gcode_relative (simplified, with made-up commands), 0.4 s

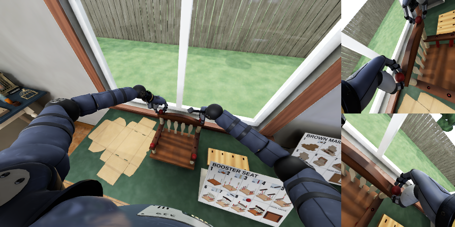R 606 -60 297, 0 -1 -100, 99 10 0, 29, tips 15 24 124, 24 68 125, 6 69 125, -10 43 56, -22 42 51. L 612 212 296, 0 0 -100, -68 73 0, 29, tips 14 -25 124, 24 -69 125, 6 -70 125, -10 -42 57, -22 -41 52. Base. Head 14 49. Camera 125 19 876, 63 16 -76, 25 -97 0

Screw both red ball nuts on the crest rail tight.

T1 G91 G1 X0.3 Y-0.3 Z-0.3 A0.0 B0.4 C30.3 S31.5
T1 M100 (index) -0.2 1.6 0.1
T1 M100 (middle) 0.0 1.3 0.1
T1 M100 (ring) 0.1 -1.6 5.8
T1 M100 (little) 0.9 -2.6 6.1
T2 G91 G1 X-0.4 Y-0.1 Z-0.5 A0.1 B0.3 C27.7 S30.4
T2 M100 (thumb) 0.2 1.1 0.0
T2 M100 (index) 0.0 -0.9 0.0
T2 M100 (ring) 0.1 0.1 1.6
T2 M100 (little) 0.8 0.9 3.1
